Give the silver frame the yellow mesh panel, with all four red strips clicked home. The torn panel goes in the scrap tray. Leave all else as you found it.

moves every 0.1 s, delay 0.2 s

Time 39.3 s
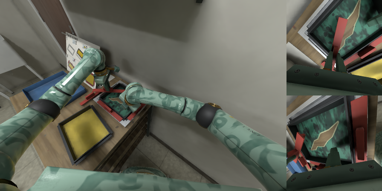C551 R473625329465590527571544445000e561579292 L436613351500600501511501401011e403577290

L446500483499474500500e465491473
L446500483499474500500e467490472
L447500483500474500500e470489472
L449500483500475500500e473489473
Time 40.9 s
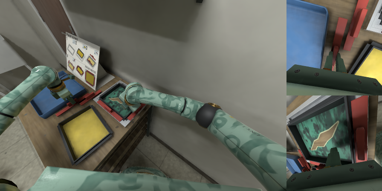C551 R473625330465590527571544445000e561579292 L389625336500600500579500439011e379573265

hold
L500502499500500500519
L500500499
hold
L501498500
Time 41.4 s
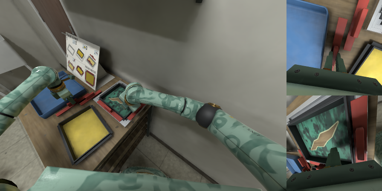C551 R473625330465590527571544445000e561579292 L389625336500600500579500439030e379573265

hold
hold
hold
hold
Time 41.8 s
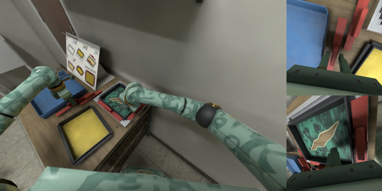C551 R473625330465590527571544445000e561579292 L389625336500600500579500439030e379573265

hold
hold
L501499498
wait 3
L500492500
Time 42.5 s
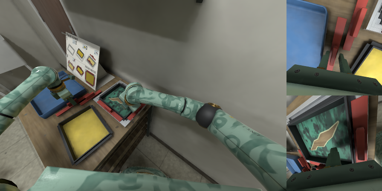C551 R473625330465590527571544445000e561579292 L390624336500600500579500439030e378573265

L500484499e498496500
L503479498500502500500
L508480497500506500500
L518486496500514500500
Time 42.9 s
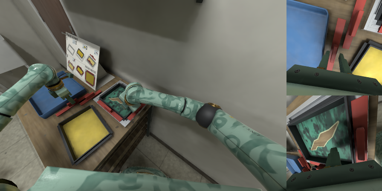C551 R473625330465590527571544445000e561579292 L391618335500600500578500437030e378571265

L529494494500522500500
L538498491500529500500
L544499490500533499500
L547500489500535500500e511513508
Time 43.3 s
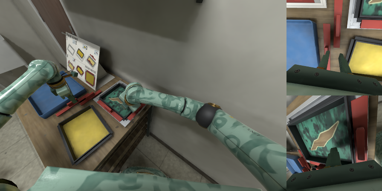C551 R473625330465590527571544445000e561579292 L404615333500600500551501414030e378571265

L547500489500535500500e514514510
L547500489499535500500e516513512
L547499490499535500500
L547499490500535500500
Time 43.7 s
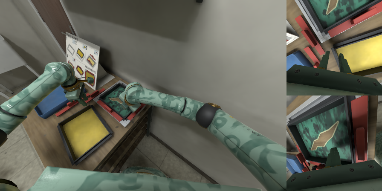C551 R473625330465590527571544445000e561579292 L421616329500600500508500400030e383576270

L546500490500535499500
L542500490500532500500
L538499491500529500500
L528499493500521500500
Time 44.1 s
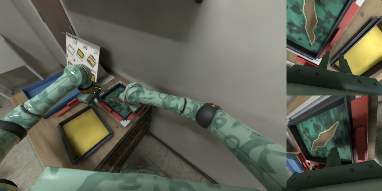C551 R473625330465590527571544445000e561579292 L440616325500600500458500409030e391580276

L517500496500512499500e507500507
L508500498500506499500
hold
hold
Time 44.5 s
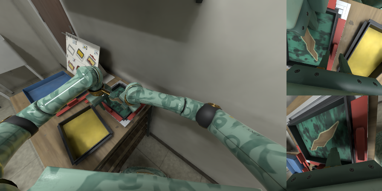C551 R473625330465590527571544445000e561579292 L449616324500600500439500421030e395581280

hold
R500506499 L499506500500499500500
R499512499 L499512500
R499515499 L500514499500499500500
